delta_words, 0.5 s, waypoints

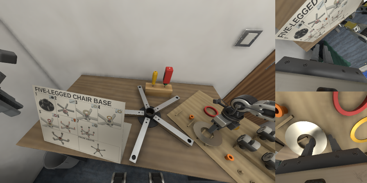R 421 505 200, -2 99 -10, 94 5 34, 49. L -360 228 149, 1 100 0, 46 0 -89, 14. Base. Head 0 46. Camera 528, 0 72 69, 100 0 0

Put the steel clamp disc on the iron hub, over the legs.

R left 1 down 2 tipaway 0 close 46 L right 0 B500500500
